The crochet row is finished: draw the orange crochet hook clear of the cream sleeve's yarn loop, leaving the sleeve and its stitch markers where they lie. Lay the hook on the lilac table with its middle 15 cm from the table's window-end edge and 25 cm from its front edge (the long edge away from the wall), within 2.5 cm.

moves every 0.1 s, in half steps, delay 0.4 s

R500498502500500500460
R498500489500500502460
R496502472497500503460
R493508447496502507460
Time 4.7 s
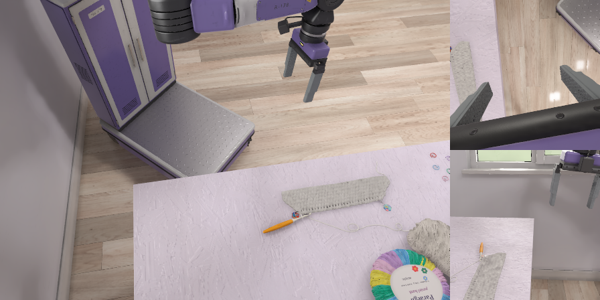C556 R551669417493599486466511594110e473604407

R492514425493502511479
R490522408493500515500e515504495
R490526399491500514500e522506495
R490528397491502514500e524508493
R488530397491502514500e528512492
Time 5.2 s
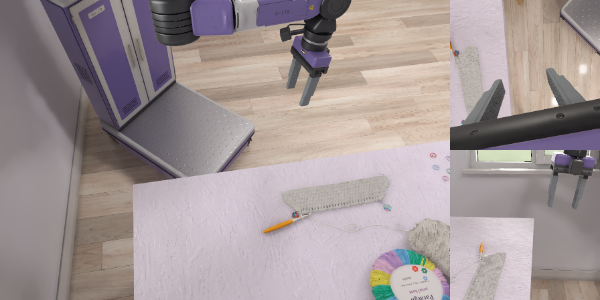C556 R550671405488598484467512594065e474605406

R490534397490500516500e533516491
R490538399488500516500e539520490
R491538400489500514500e541524491
R491542402489500514500e545526492
R490548406490502516500e551530493
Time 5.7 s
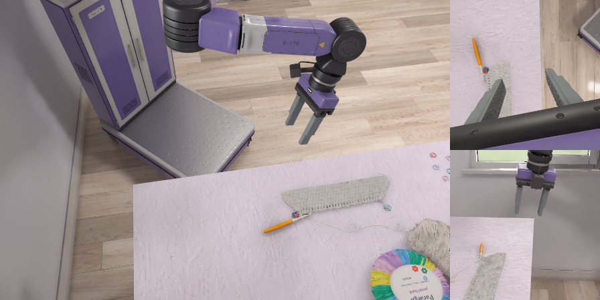C556 R547679380475594478466513593065e479607405

R490550408490502516500e557534494
R493554412489500514500
R493556423489500512500
R495548441492500510500
R496534462494498507500
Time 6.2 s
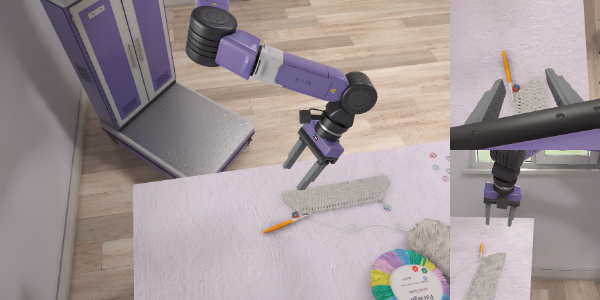C556 R544693350459587471466515593065e495616402

R500520482495498503500
hold
hold
R500496500
R500496500500500500465
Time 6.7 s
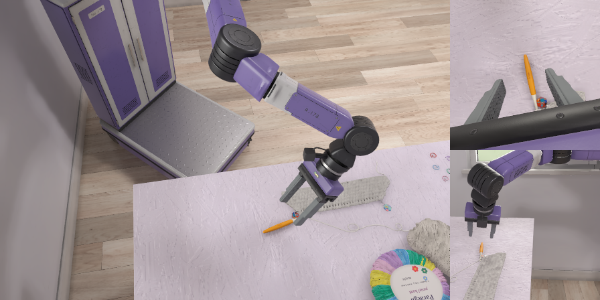C556 R543705336452581467464517592065e506626402

R496506499
R492520498
R486534497
R484542497
R484540497
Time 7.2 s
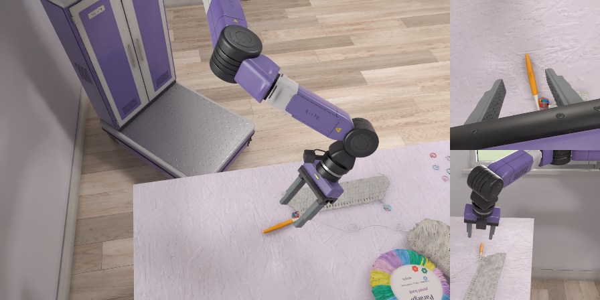C556 R543706336452581466464517592055e506627402

R486534497e500514500
R491524496e502510500
R494514499
R496508501
hold
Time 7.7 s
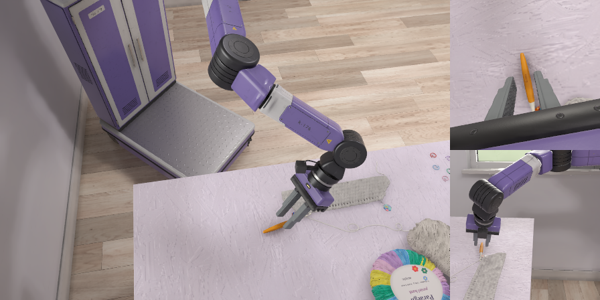C556 R539717335452581466464517592030e505633402

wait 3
R500496502
R500494502
hold
hold
R500498502498500500470
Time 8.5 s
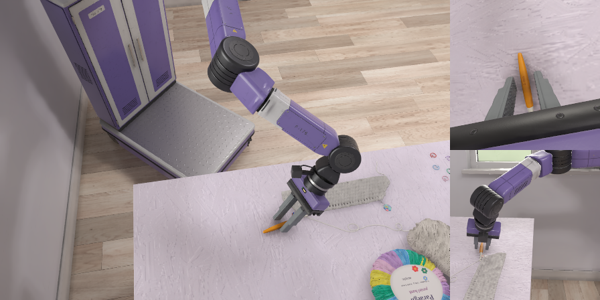C556 R538719334452581466464517592030e504634402

hold
hold
hold
hold
hold
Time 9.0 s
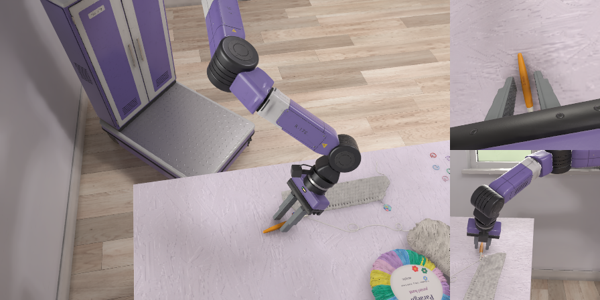C556 R538719334452581466464518592026e504634402

hold
R494496499
R482496496
R473496492
R468496489
R466496488
R466496488
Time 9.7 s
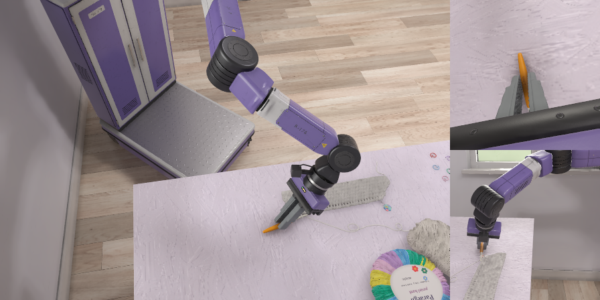C556 R537719334452581466464518592012e503634402

R466496488
R464496488
R460484487
R458468485e474472498
R464462488e476470499
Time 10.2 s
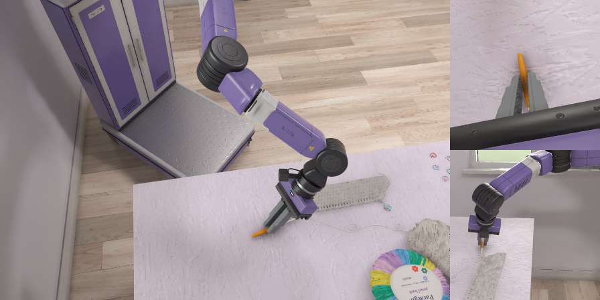C556 R529719331452581466464518592012e497634402

R477466493
R486476497
hold
R500496502500500502500
hold
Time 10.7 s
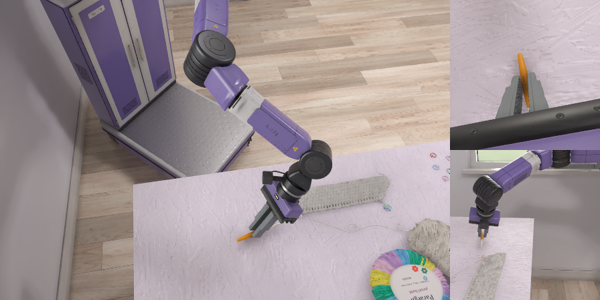C556 R519714327452581466464518592012e490629402

hold
R492496498
R477494493500498500500
R454490486500494500500
R433488477500492498500
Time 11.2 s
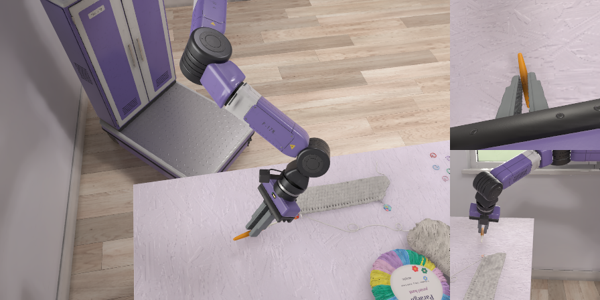C556 R517711326452580466464518592012e488628402

R418490472500492498500
R410490470500490500500e440486511
R408492469500490500500
R407496467500490500500
R408506469498490500500
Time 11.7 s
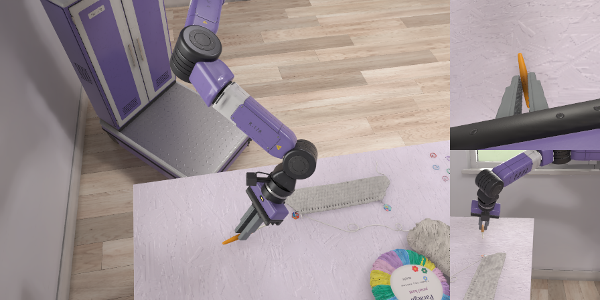C556 R505710322454581464460517590012e477626403

R412514470498490500500
R429522476
R452530485
R475530494e500518500
R490522498e504510499
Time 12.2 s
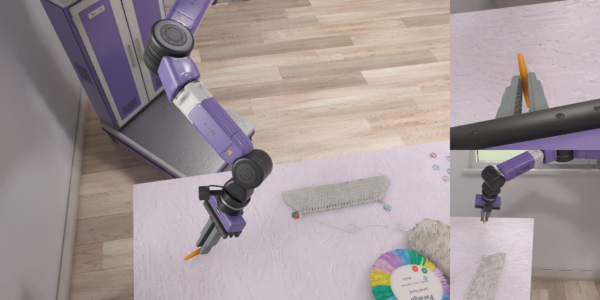C556 R482710314457581460453517586012e465626406

R498512500
R502504502
hold
hold
hold
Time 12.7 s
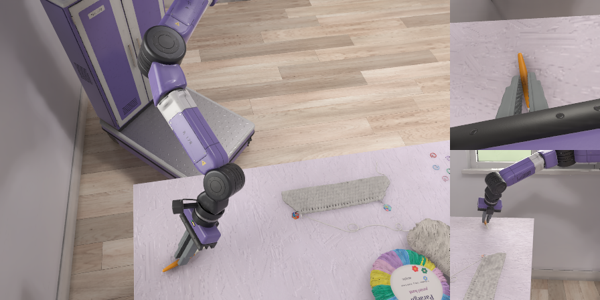C556 R470718309458581459451518585012e462632407

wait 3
R502496502
hold
hold
R502496500500500500522
hold
R503496503
hold
R502492502
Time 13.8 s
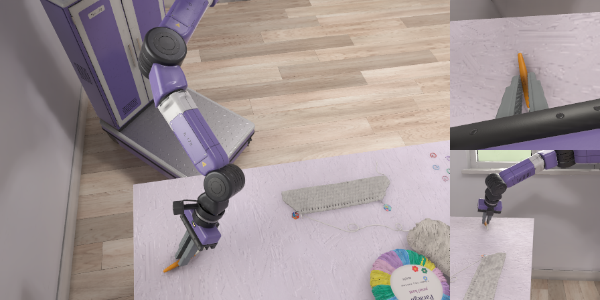C556 R471718309458581459451518585012e462632407

R503478505
R506462510
R518444520
R531432534
R540430542e490442506
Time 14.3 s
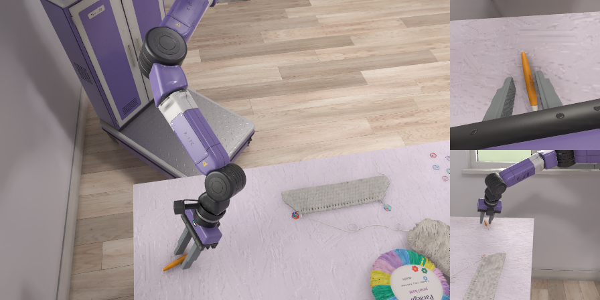C556 R471717310458581459451518585034e462630408

R542436542
R533452534
R521468523
R512484513
hold
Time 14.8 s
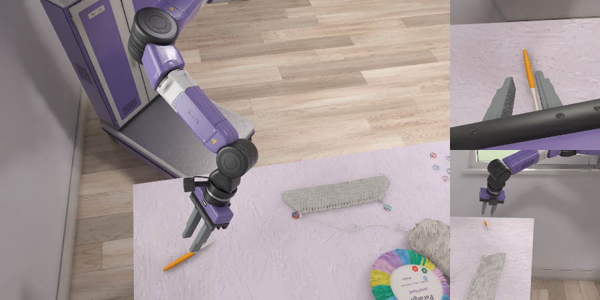C556 R480700318458581458450518585034e458617409

hold
hold
hold
hold
hold
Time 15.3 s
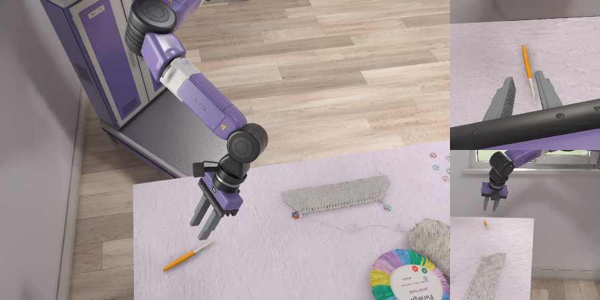C556 R483697321458581459451518585034e458615410

hold
hold
hold
hold
hold
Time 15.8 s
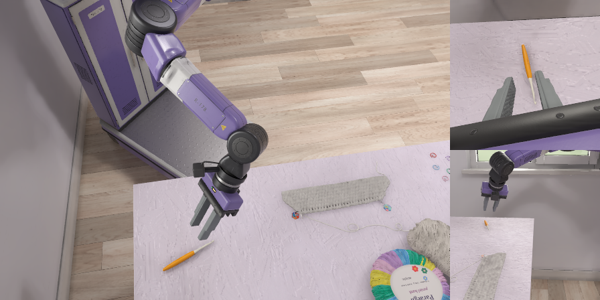C556 R483697321458581459451518585034e458615410

hold
R500496502
done
